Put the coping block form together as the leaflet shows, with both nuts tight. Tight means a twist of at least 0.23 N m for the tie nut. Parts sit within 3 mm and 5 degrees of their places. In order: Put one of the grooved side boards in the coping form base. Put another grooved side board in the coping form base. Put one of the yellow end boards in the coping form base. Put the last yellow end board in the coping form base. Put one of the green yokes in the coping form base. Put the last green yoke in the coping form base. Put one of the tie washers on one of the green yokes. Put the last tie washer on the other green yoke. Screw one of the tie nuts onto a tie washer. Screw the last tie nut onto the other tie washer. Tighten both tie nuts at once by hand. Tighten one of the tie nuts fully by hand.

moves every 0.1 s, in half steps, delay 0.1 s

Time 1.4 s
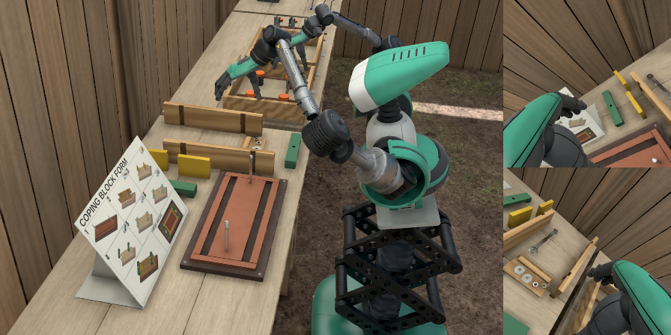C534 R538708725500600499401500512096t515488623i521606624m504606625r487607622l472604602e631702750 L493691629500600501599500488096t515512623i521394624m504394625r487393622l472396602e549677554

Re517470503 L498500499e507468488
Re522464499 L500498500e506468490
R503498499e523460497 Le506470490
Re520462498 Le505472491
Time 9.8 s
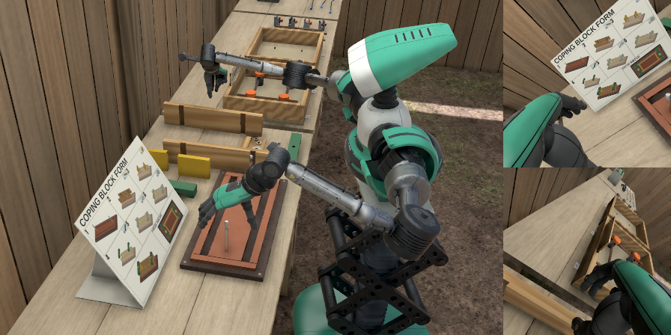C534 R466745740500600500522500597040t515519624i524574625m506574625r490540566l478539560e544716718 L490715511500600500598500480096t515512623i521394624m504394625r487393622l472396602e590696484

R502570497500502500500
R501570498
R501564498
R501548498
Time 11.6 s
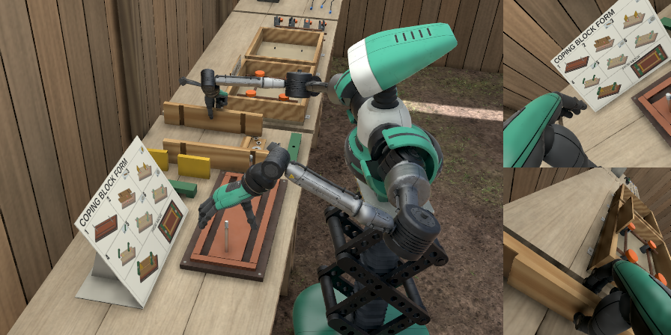C534 R466766739500600500524500597024t515527624i524566625m506566625r490540566l478539560e546723717 L490715511500600500598500480096t515512623i521394624m504394625r487393622l472396602e590696484

Rt500504500i500496500m500496500
Rt500499500i500495500m501500500
Rt500505499i499498499m500499499r500500499l501500499
Rt501514496i499495498m500495498r500500497l501500497
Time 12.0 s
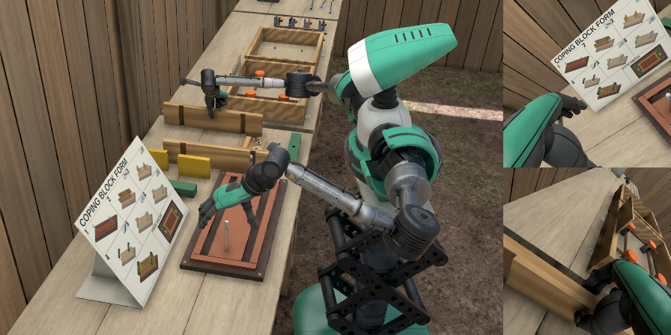C534 R466766739500600500524500597020t515528625i524562626m506563625r490540566l478539560e546723717 L490715511500600500598500480096t515512623i521394624m504394625r487393622l472396602e590696484

Rt502523492i498492496m499491496
Ri499490496m500490496r500500497
Rt502521493i498489497m500490496r500500497l501500497
hold
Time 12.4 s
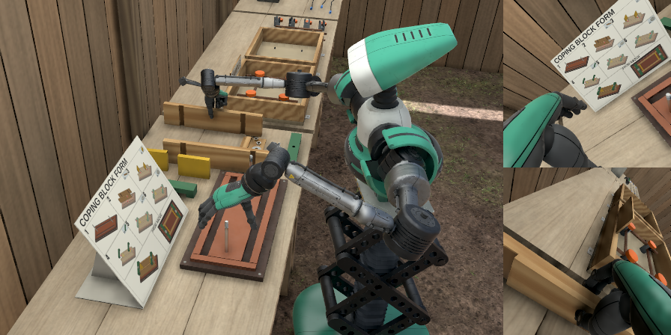C534 R466766739500600500524500597017t515531624i523563625m506563625r490540564l479539557e546723717 L490715511500600500598500480096t515512623i521394624m504394625r487393622l472396602e590696484

Rr500500497
R500496500m499490496r500500497l500500498
R502486501
R500470500r500501497l500500498
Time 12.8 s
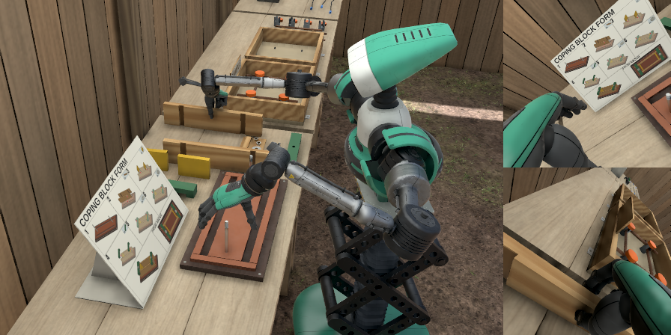C534 R466766739501600500524500597017t515531624i523562625m507563625r490540560l479539554e546723717 L490715511500600500598500480096t515512623i521394624m504394625r487393622l472396602e590696484

R500448496499498502500
R502430485499496502500
R506418464500490500500i499489496r500501499l500501499e503470511
R506410440500480500500e505446519
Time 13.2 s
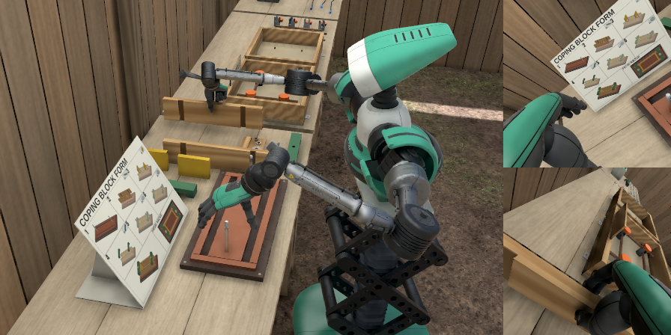C534 R466757738500600500522500597017t515531624i523562625m506563625r490540558l479539553e546721718 L490715511500600500598500480096t515512623i521394624m504394625r487393622l472396602e590696484

R508422414500472500500e510432522
R514438394500466500500r499501499l500501499e509434517
R516458384498462499500e505454508
R515470378498460499500e495470497
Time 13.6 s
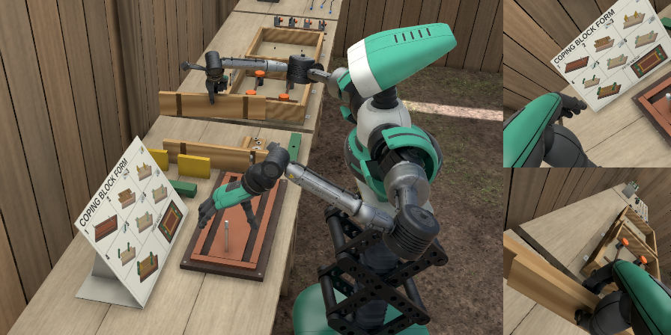C534 R468740718499600501499499600017t516531624i524562625m506562625r490542557l478541551e547706722 L490715511500600500598500480096t515512623i521394624m504394625r487393622l472396602e590696484

R512480374498460499500r500502499l500501500e487480490
R512484372498460499500e480486483
R512486372498458499500e477480479
R513484373497458501500e474464473
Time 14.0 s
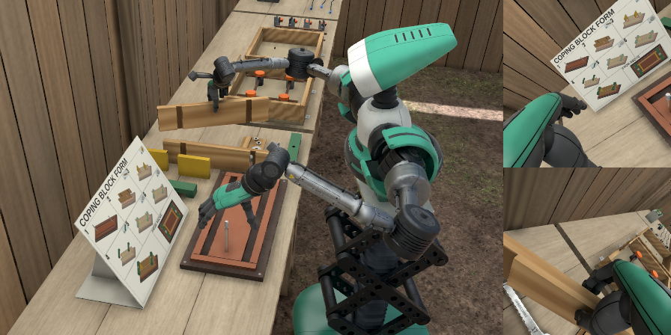C534 R471736691499600500470499595017t516531624i524562625m506562625r490543556l478542551e543702719 L490715511500600500598500480096t515512623i521394624m504394625r487393622l472396602e590696484

R515484374497458501500e475454471
R515486374497460501500e471462464
R512488374498460499500e466474456
R512486374500458500500e468468453
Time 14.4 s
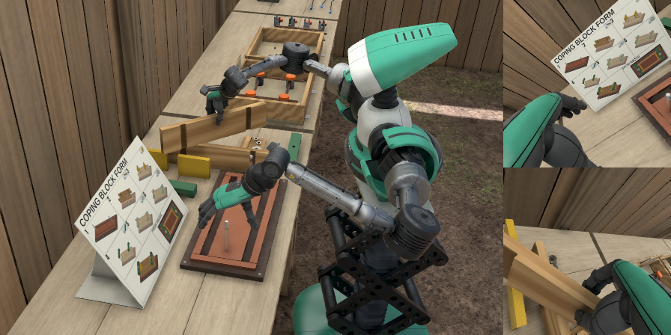C534 R473734667499600500446500584017t515531624i524562625m506562625r490543556l478542551e539696714 L490715511500600500598500480096t515512623i521394624m504394625r487393622l472396602e590696484

R513486377499458502500e468474448
R514484376497460501500e467484443
R514488376497460501500e466488435
R511492376497458501500e469492435
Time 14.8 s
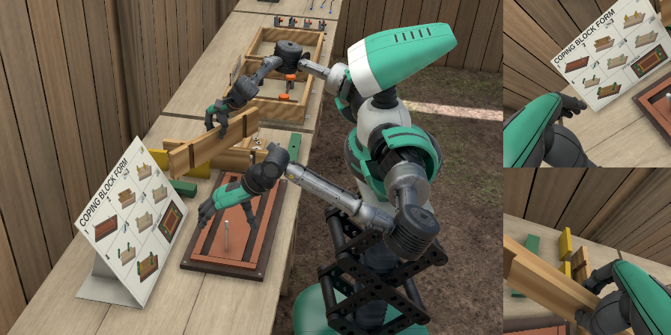C534 R476731637499600499420500561017t515531624i524562625m506562625r490543556l478542551e530690699 L490715511500600500598500480096t515512623i521394624m504394625r487393622l472396602e590696484

R511500376497458501500e471498431
R512512379498460499500e474504431
R511534388497464501500e478512435
R512558402497468501500e482526445
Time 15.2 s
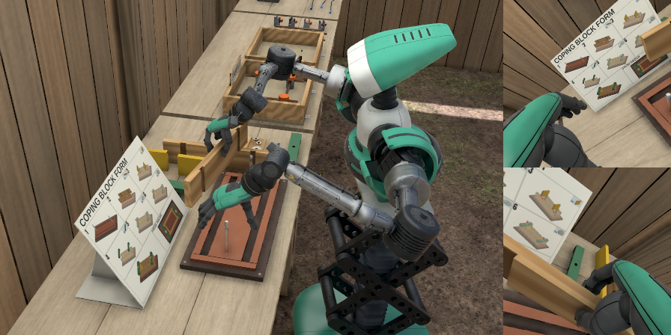C534 R478733610500600498406500534017t515531624i524562625m506562625r490543556l478542551e524691684 L490715511500600500598500480096t515512623i521394624m504394625r487393622l472396602e589696484

R508572432499478502500e487540464
R506574464499488502500
R502562489
R500542500497498501500
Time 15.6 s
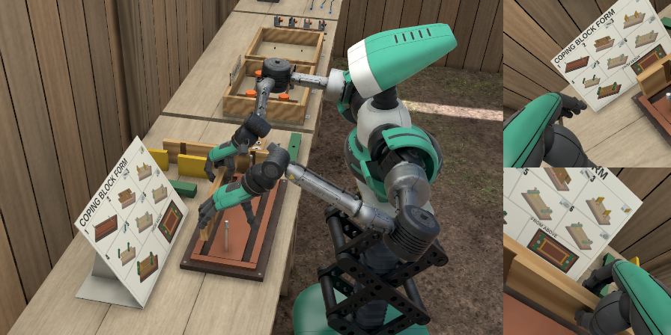C534 R480749597500600498402500520017t515531624i524562625m506562625r490543556l478542551e522699678 L490715511500600500598500480096t515512623i521394624m504394625r487393622l472396602e589696484

R500518500
R502504501
hold
hold
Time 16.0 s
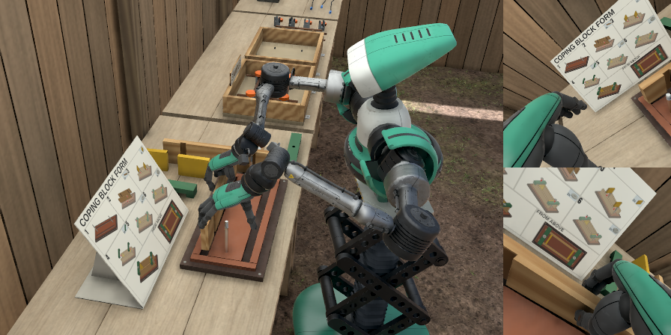C534 R480753597499600497402500519017t515531624i524562625m506562625r490543556l478542551e522700678 L490715511500600500598500480096t515512623i521394624m504394625r487393622l472396602e589696484

R498508503502502501500
R497520505
R498520503501502503500
R502514501
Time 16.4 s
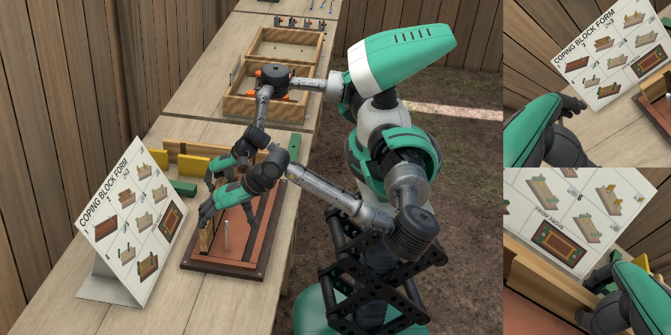C534 R479755598499600498402499520017t515531624i524562625m506562625r490543556l478542551e522701678 L490715511500600500598500480096t515512623i521394624m504394625r487393622l472396602e590696484

R503512499
R502510501
R501506503
R501502505
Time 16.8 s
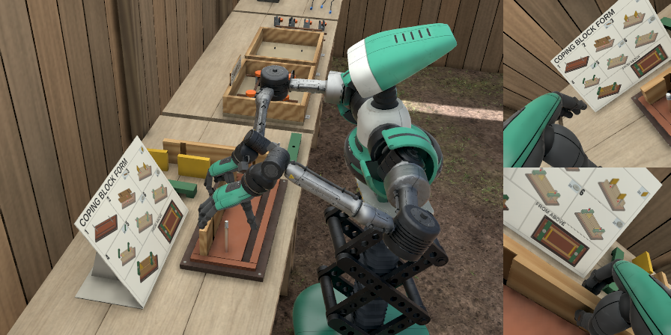C534 R479759598498600498402498521017t515531624i524562625m506562625r490543556l478542551e522703678 L490715511500600500598500480096t515512623i521394624m504394625r487393622l472396602e589696484

R502500508
R503498511
R504496509
R506496506
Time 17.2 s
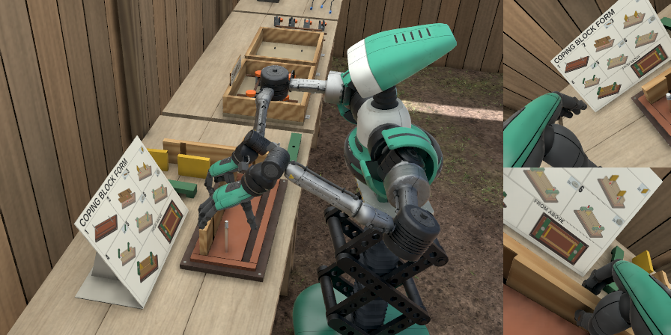C534 R479760599498600498402498521017t515531624i524562625m506562625r490543556l478542551e522704679 L490715511500600500598500480096t515512623i521394624m504394625r487393622l472396602e589696484

R502500504503500499500
R497502501
R498504499504500498500
R500504496
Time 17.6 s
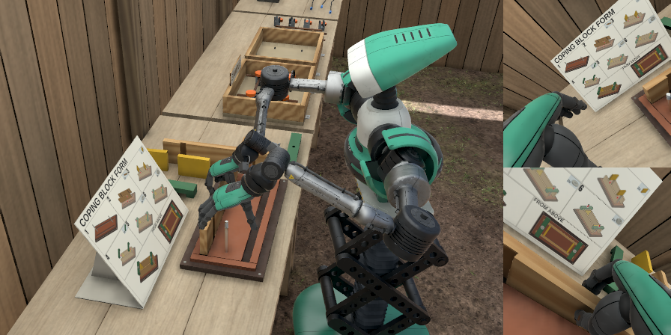C534 R480760600498600499402498521017t516531624i524562625m506562625r490543556l478542551e522704679 L490715511500600500598500480096t515512623i521394624m504394625r487393622l472396602e590696484

R500504496503500499500
R500502496
hold
hold
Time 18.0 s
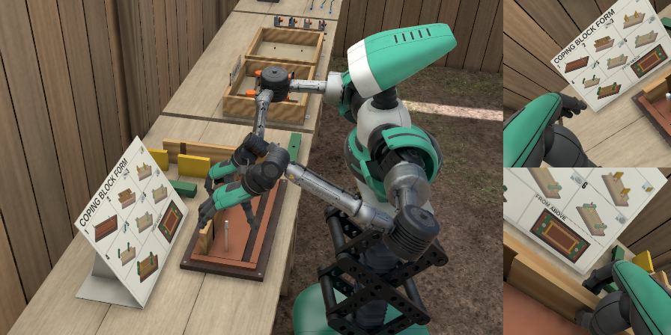C534 R479761599499600501402499521017t516531624i524562625m506562625r490543556l478542551e522704677 L490715511500600500598500480096t515512623i521394624m504394625r487393622l472396602e589696484

hold
R500500500t500511497i499495498m500495498
Rt501500500i500499500m500499500
Rt500499500i500501500m500501500
Rt500499500i500502500m500502500
